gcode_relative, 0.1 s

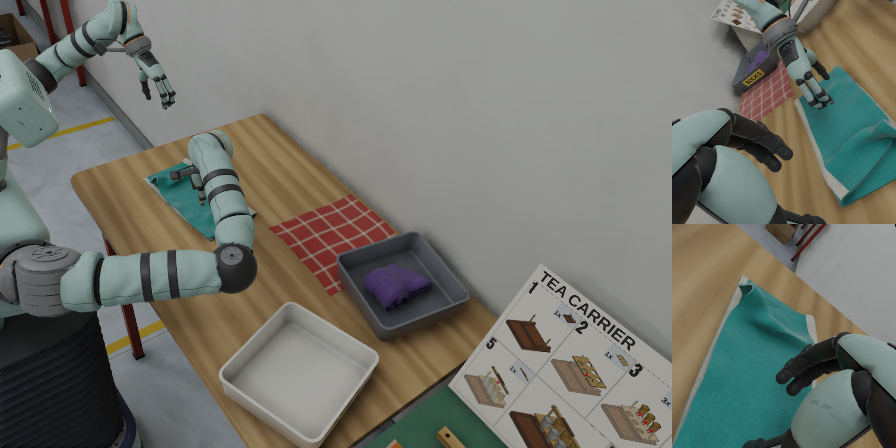R 524 -34 878, -5 -6 -100, 31 95 -7, 51, tips 13 8 104, 18 71 105, 3 71 105. L 550 200 1000, 0 -8 -100, -27 96 -7, 50, tips 13 -8 104, 18 -71 106, 3 -71 105. Base. Camera 50 -988 1784, 51 52 -68, 77 -63 10

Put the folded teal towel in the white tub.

T1 G91 G1 X2.1 Y8.2 Z-2.2 A0.7 B-0.6 C5.4 S50.9
T2 G91 G1 X1.1 Y2.2 Z1.3 A-0.5 B-0.1 C-0.2 S50.5
